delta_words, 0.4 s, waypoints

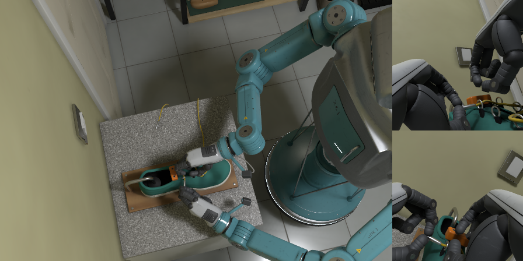R -50 1276 291, -47 82 -32, -87 -49 0, 4, tips 17 33 106, 18 60 108, 6 44 74. L -60 1295 257, -64 35 69, 55 83 8, 0, tips 18 -39 106, 19 -53 108, 7 -44 63. Base. Camera 1400, -1 95 32, 100 2 0

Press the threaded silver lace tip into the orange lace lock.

R up 1 near 1 tipnear 1 tipright 1 open 1t500500500i499500500m500499500 L up 7 near 9 tipnear 9 cw 3 tipleft 6t500495498i501504497m500500500
